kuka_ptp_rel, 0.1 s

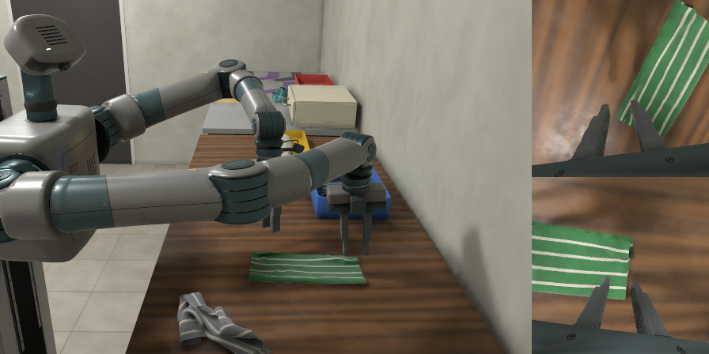R joints 97 4 -95 57 -84 83 -38, 757 26 73, 10 6 -99, 100 1 10, 36. L joints 108 39 -106 116 -79 70 109, 550 134 74, 5 -17 -98, 58 -80 16, 36. Torso joints 568. Base. Camera 567 -1032 676, -3 93 -37, 100 4 2

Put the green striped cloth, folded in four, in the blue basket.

R: PTP_REL {A1 0.11, A2 1.35, A3 0.07, A4 2.48, A5 0.13, A6 -0.07, A7 1.12}
L: PTP_REL {A1 -0.03, A2 -0.41, A3 -0.06, A4 -1.22, A5 0.65, A6 0.15, A7 2.80}
